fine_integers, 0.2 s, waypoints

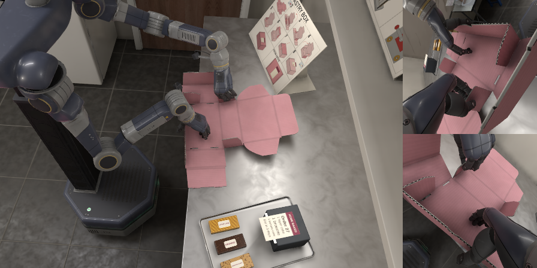R 465 -54 29, -28 1 -96, 93 25 -27, 81, tips 14 -4 124, 21 96 125, 5 89 126, -12 96 122, -28 97 106. L 601 110 67, 41 17 -90, 13 96 24, 0, tips 16 -41 124, 22 -56 126, 3 -52 125, -13 -48 122, -28 -50 110. Base. Camera 530 -801 1130, -2 56 -83, 100 6 2
46529,-5367,2939,-17733,-22897,2409,8120,1393,-396,12373,2092,9589,12507,468,8859,12553,-1210,9626,12156,-2789,9710,10611,60064,11036,6677,2506,27048,2920,0,1573,-4066,12362,2184,-5572,12582,345,-5168,12452,-1263,-4795,12202,-2773,-5005,10951,0,0,0

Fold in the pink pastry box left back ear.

45983,-5619,1641,-17597,-22468,2949,8327,1467,-188,12421,2086,9642,12498,220,9668,12752,-1221,9684,12155,-2781,9736,10619,57846,10706,6333,2791,26909,2896,0,1701,-5385,11820,2044,-4495,12157,429,-4905,12295,-1261,-4862,12199,-2752,-5075,10948,-3,-4,2
